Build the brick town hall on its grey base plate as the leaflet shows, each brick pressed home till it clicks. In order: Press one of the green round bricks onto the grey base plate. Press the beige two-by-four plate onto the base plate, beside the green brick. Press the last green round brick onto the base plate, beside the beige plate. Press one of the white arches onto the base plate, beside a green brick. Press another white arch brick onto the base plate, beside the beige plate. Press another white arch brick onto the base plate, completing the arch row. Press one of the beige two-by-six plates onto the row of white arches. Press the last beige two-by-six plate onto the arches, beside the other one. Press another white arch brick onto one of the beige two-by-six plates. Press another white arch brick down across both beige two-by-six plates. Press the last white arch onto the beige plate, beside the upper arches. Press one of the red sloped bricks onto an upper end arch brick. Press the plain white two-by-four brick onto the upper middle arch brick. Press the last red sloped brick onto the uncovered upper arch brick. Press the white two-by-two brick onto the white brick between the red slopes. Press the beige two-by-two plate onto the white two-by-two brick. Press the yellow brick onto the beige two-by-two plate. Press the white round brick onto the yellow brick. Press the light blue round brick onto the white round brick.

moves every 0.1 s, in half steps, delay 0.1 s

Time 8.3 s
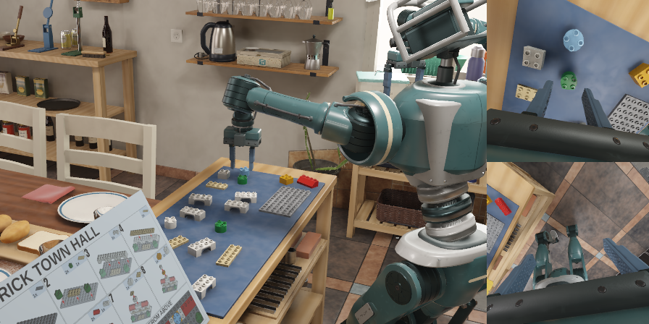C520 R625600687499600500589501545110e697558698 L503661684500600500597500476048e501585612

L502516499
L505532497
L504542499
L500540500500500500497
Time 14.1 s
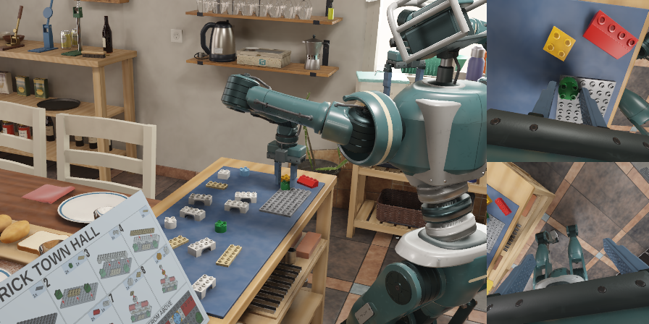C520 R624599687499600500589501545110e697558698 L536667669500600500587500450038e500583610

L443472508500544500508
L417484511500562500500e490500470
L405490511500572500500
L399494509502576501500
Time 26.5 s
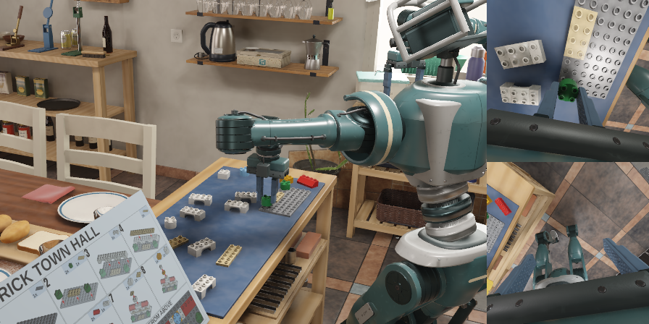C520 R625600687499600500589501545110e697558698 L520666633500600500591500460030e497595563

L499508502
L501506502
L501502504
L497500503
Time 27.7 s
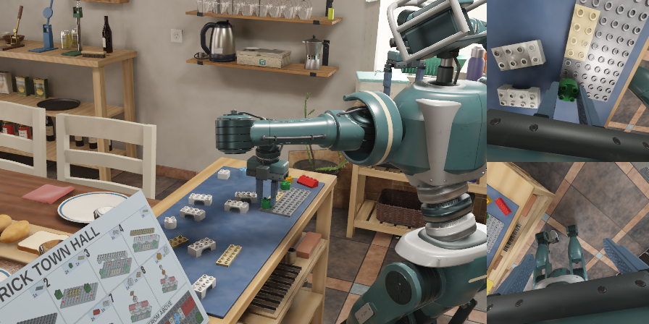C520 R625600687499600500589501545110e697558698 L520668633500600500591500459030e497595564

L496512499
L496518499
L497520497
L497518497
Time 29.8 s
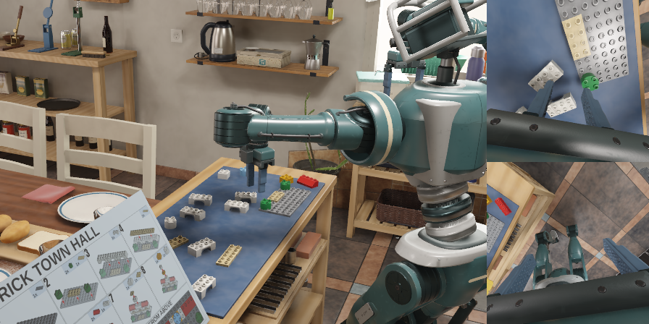C520 R625599687499600500589501545110e697558698 L512660642500600499549499413046e496593569

L469506533502574501500e497488530
L475510526500560500500
L484514518500542500500
L491510510500522500500
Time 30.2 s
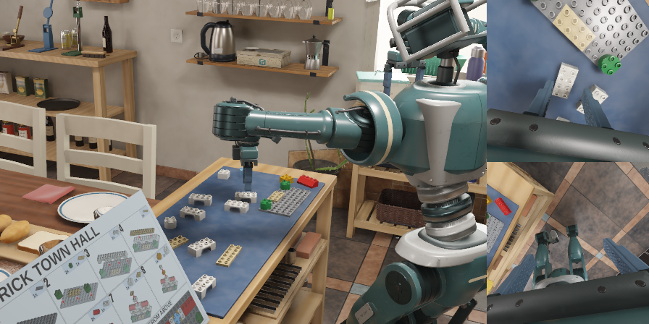C520 R625600687499600500589501545110e697558698 L506662648500600500504500400046e495591575

hold
hold
hold
L500514500
L502528501
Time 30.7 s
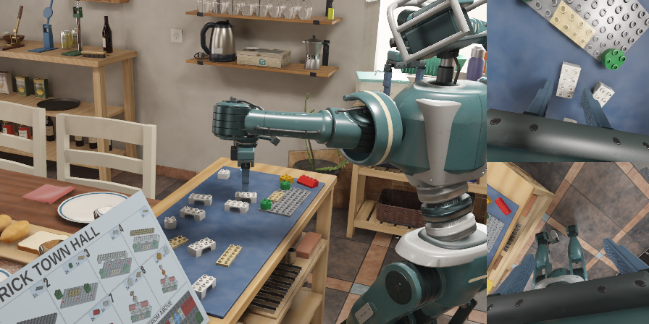C520 R625599687499600500589501545110e697558698 L505663649500600500498500400046e495591576

L502536501
L500534500
L500524500
L500514500500500500460
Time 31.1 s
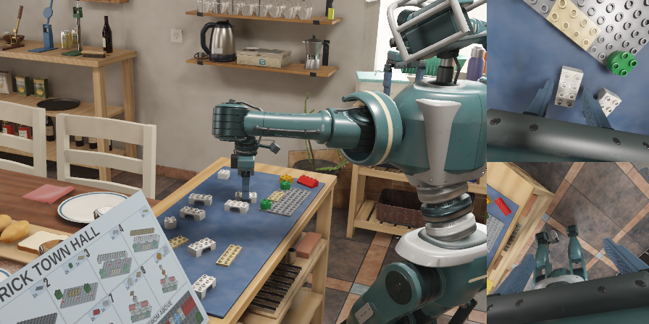C520 R625600687499600500589501545110e697558698 L505670649500600500498500400046e495593578

L500506500500500500460
L500502500500500500460
L500498500500500500467
L500496500
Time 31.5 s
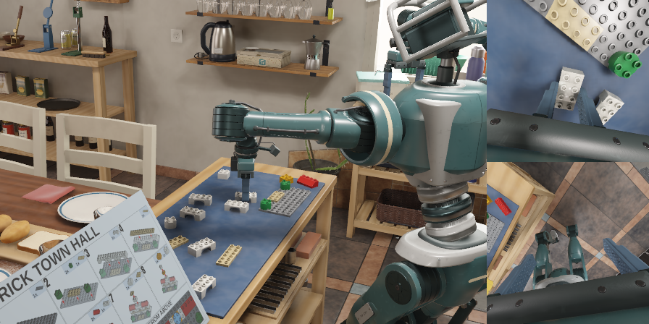C520 R625600687499600500589501545110e697558698 L505671649500600500498500400031e495593578

L500478500
L504460501500498500500
L525458508500480500500
L550468515500458500500
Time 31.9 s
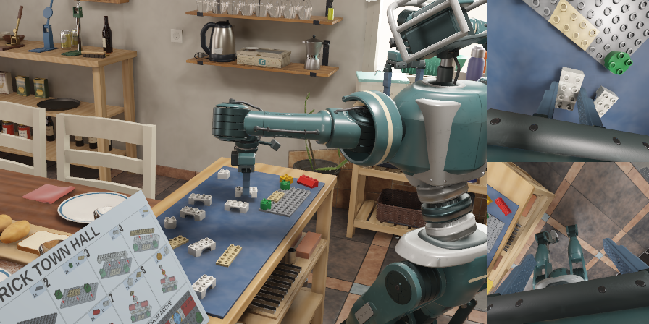C520 R625599687499600500589501545110e697558698 L506665649500600500500500400031e495592577

L571478521500440500500e500480535
L582484525500432500500
L587488524500426500500
L587492524498424499500
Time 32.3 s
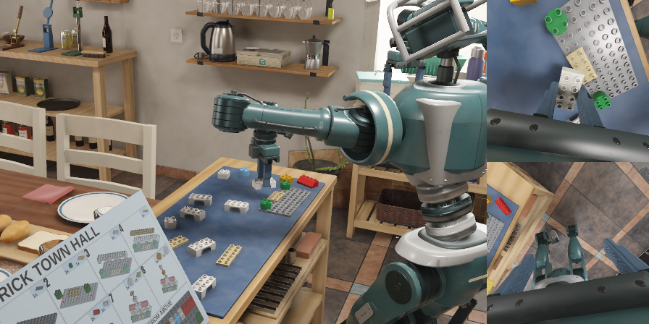C520 R625599687499600500589501545110e697558698 L521661654500600500542500409031e495589584

L586496526500424500500
L586500526500428500500e513482573
L575506521501436498500
L559512518501446498500
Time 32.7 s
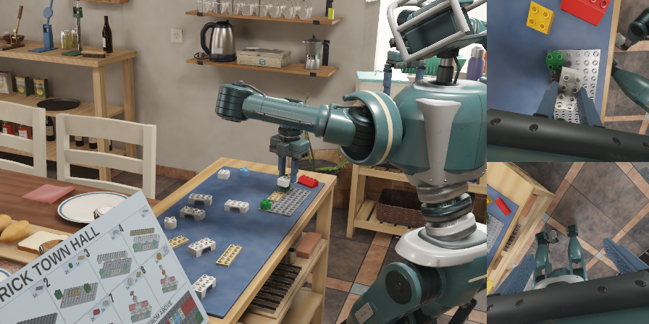C520 R625600687499600500589501545110e697558698 L539660659499600500582500442031e497586598

L534526510501468498500
L513534504500488500500
L502526501
hold
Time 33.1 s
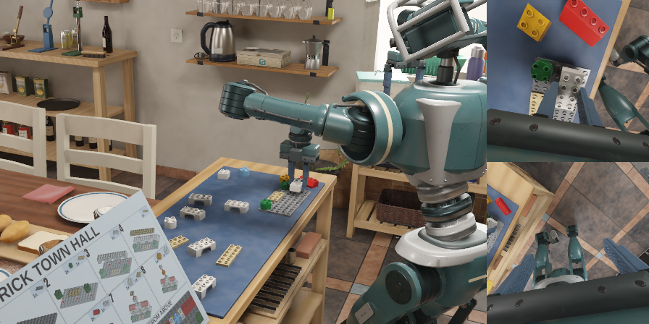C520 R625600687499600500589501545110e697558698 L545666661500600500591500459031e499587607

hold
hold
L500506500
L502512499
L502512499
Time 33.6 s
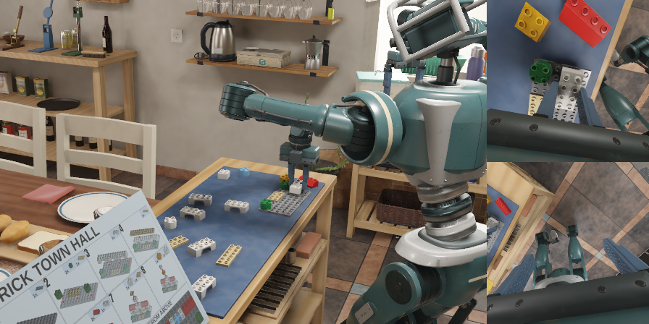C520 R625600687499600500589501545110e697558698 L545667661500600500591500459031e499588607

L500508500
L499504498
L499502496
L501502496
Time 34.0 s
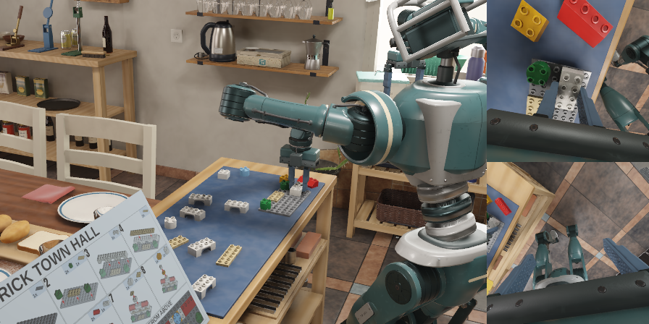C520 R625600687499600500589501545110e697558698 L545668661500600500591500459031e499589607

L504502499
L503502503
L500502506
L496502505
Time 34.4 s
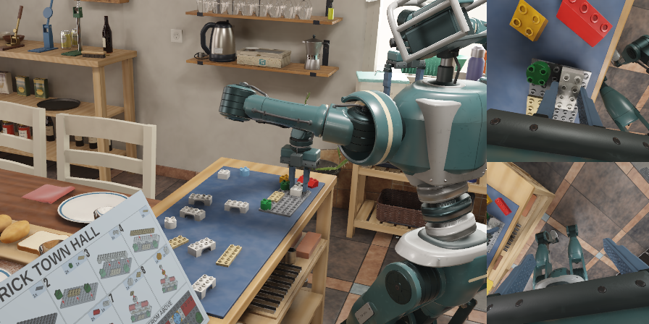C520 R625599687499600500589501545110e697558698 L546668661500600500591500459031e499589608

L493502502
L496502499
L499502498
L501506498
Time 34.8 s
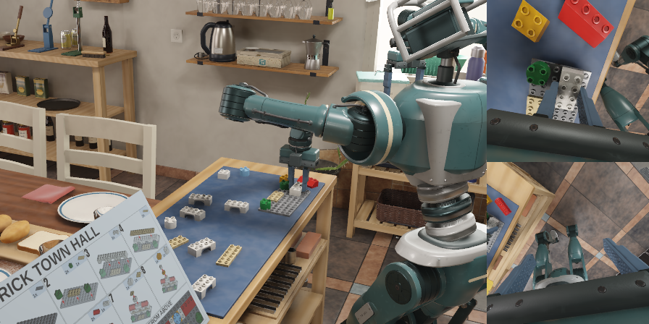C520 R625600687499600500589501545110e697558698 L545669661500600500591500459031e499589607

L501512498
L499516496
L499520496
L499522496
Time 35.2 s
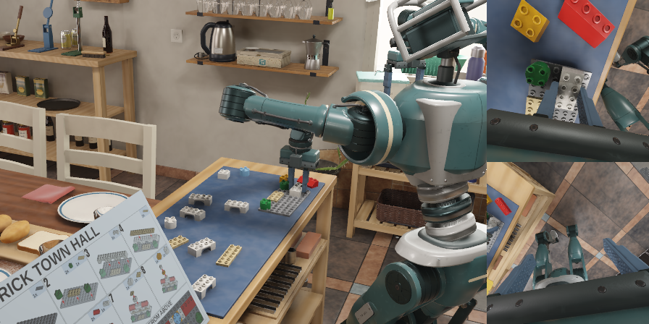C520 R625599687499600500589501545110e697558698 L545669661500600501591501459031e499589607

L497524495
L497528495
L497530495
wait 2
L501516496
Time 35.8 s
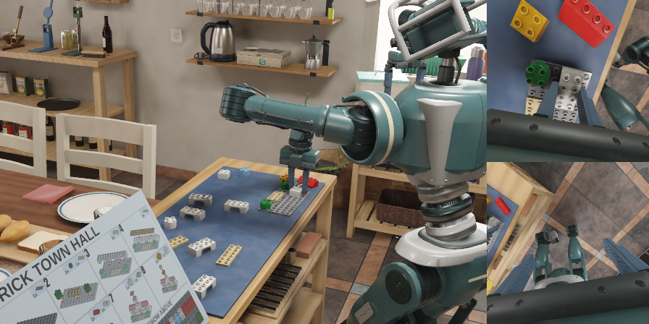C520 R625600686499600500589501545110e697558698 L545669661500600501591501459031e498590607

L502502499498500499510
L502500499498500499507
hold
hold
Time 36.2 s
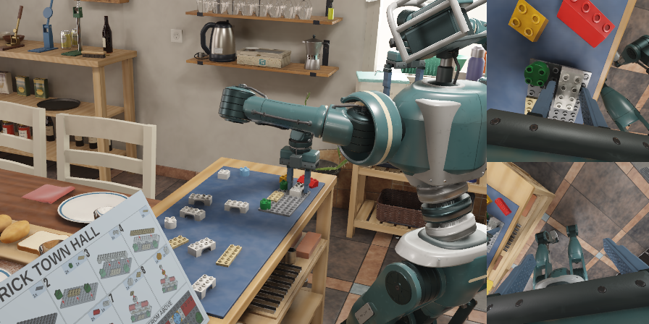C520 R624600687499600500589501545110e697558698 L545670661500600500591500459038e499590608

L499494502
L499476502e502482499
L496458499500504500504
L476460484500524500500
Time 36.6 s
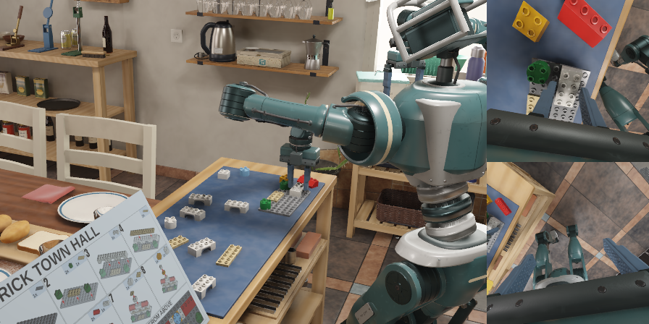C520 R624600687499600500589501545110e697558698 L545666661500600500591500459038e499588607

L449472470500546500506
L426484455500564500500
L417490450500574500500
L414494447500578500500
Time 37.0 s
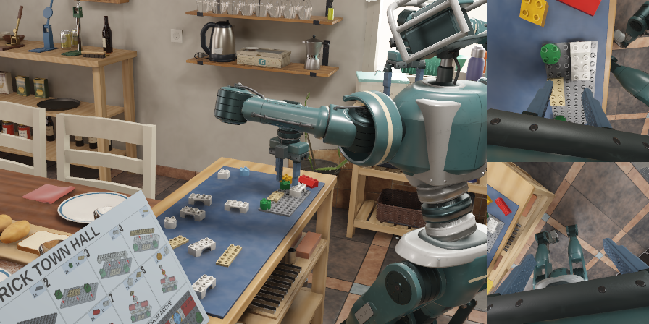C520 R624599687499600500589501545110e697558698 L534661654500600500572500430048e496587595

L412496446500580500500
L412500446500580500500e505514407
L411502448500580500500
L413504449500578500500
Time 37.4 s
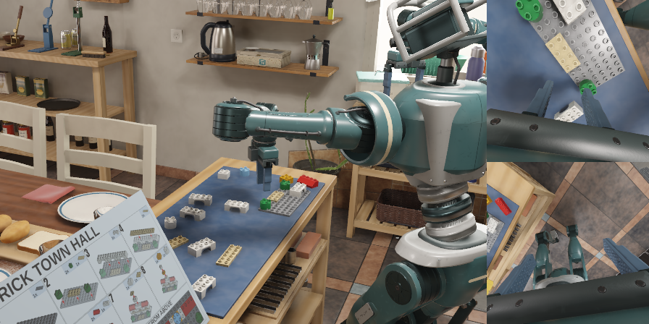C520 R625599687499600500589501545110e697558698 L516660643500600500523500403048e495591574

L419508450499574502500
L436512462501558502500
L454512473499542502500
L475508486499522502500
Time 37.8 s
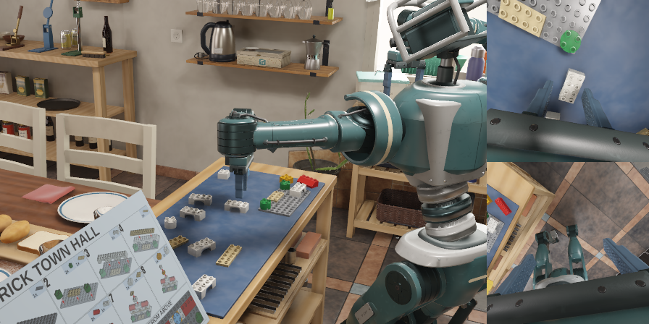C520 R625599687499600500589501545110e697558698 L501662633500600501477501403048e498595559

hold
hold
hold
L500516500
L500530500500502500500
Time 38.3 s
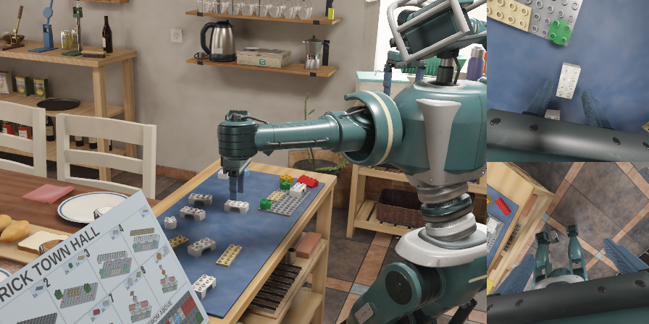C520 R625600687499600500589501545110e697558698 L499662632500600500470500404048e499596558

L500536500
L500532500500500500497
L500524500
L500514500501500498460
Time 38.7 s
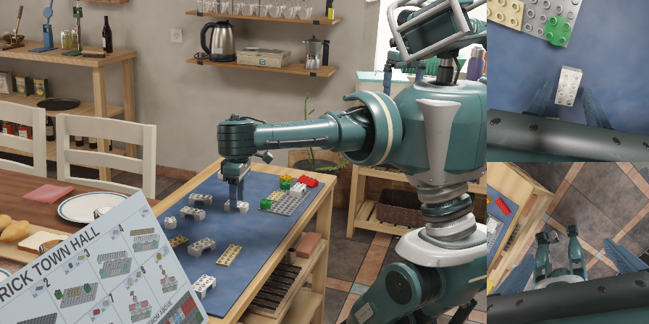C520 R625599687499600500589501545110e697558698 L499669632500600500470500405045e498597559

L500506500501500498460
L500502500500500500464
hold
L500498500
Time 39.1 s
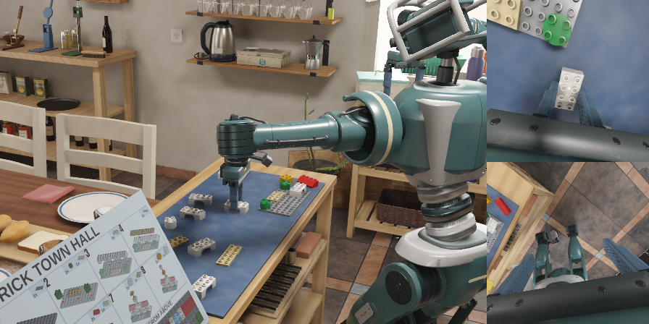C520 R625599687499600500589501545110e697558698 L498671632500600500470500405031e498597559

L500480500
L504460501500496500500
L523452507500478500500
L542458513500456500500
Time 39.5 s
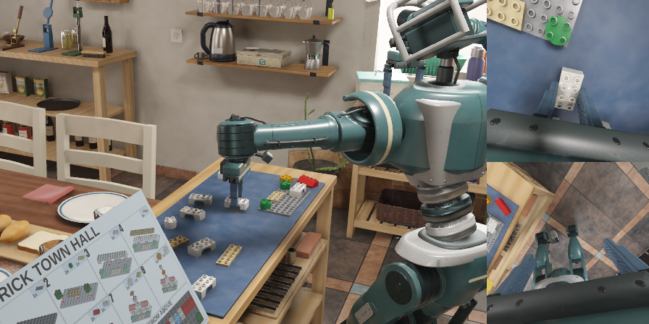C520 R624600687499600500589501545110e697558698 L499667632500600500471500404031e498597558

L561470520500436500500
L570480523498426499500
L577490523498420499500e489478543
L577494523501420498500e491476545
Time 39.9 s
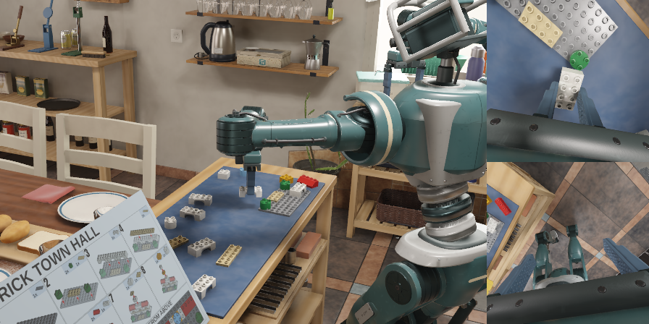C520 R625599687499600500589501545110e697558698 L510660636500600500511500401031e497595563

L577500523501420498500
L575506521500418500500
L575514521500420500500
L571522521501426498500
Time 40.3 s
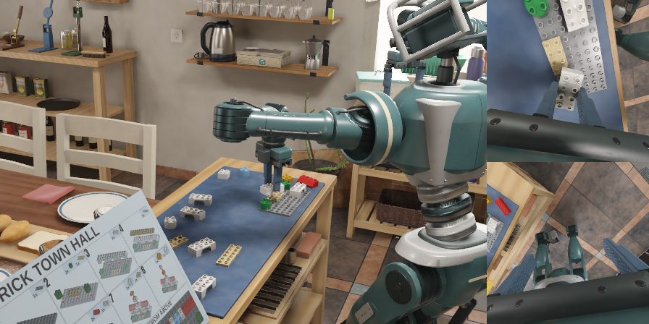C520 R625600687499600500589501545110e697558698 L526660641499600500564500423031e495591574

L556528517501442498500
L536530511501460498500
L517522505500478500500
Le501498511
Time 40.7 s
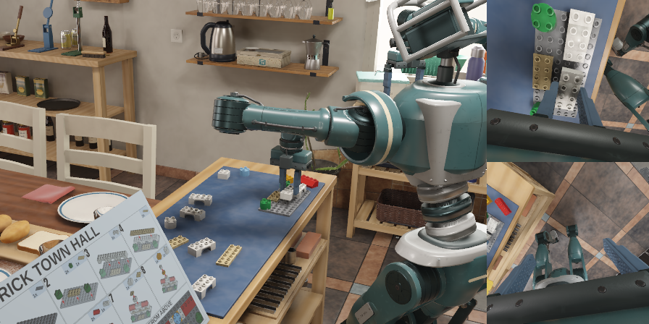C520 R625600687499600500589501545110e697558698 L538665644500600500590500456031e495590586

hold
hold
L500504506
L503508511
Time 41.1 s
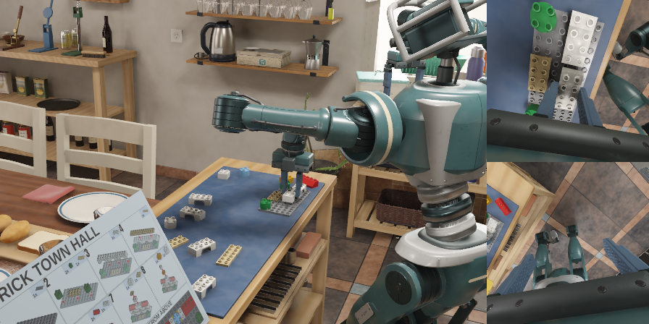C520 R625600687499600500589501545110e697558698 L538666645500600500591500459031e495590587

L503510511
L502510507
L499506504
L497502503
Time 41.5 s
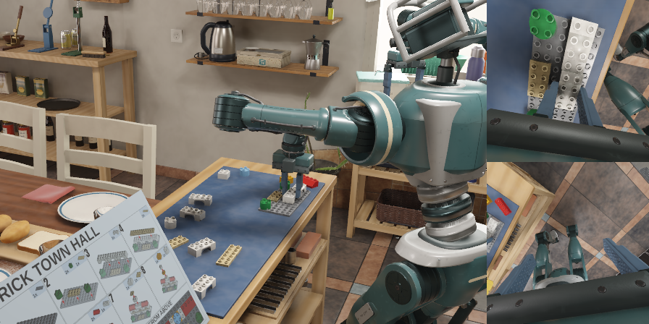C520 R625600687499600500589501545110e697558698 L539668647500600500591500459031e495591590

L495502503
L495502503
L498502499
L501504498
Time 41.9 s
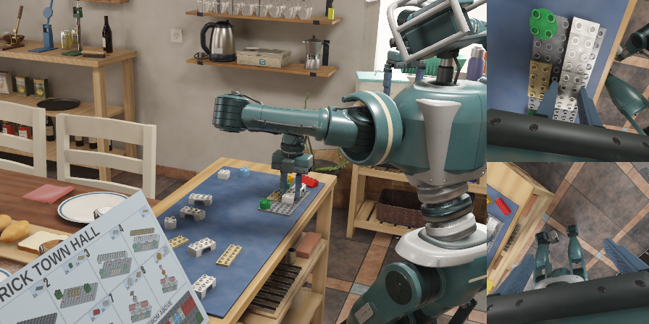C520 R625600687499600500589501545110e697558698 L538668647500600500591500459031e495591590

L501506496
L501512496
L500516494
L500518494
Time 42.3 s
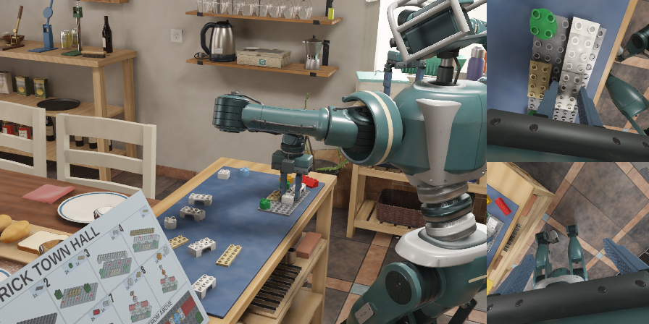C520 R625599687499600500589501545110e697558698 L538669647500600501591501459031e495591590

L500520494
L500522494
L500526494
hold
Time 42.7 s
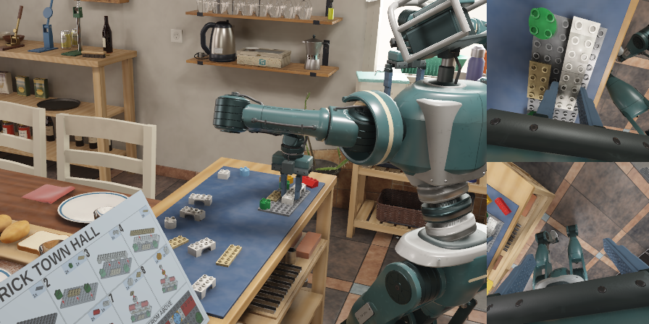C520 R625600686499600500589501545110e697558698 L538669647499600501591501459031e495591590

L498528491
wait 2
L502514494
L501502496496500499510
L503500497496500499507
L502496501
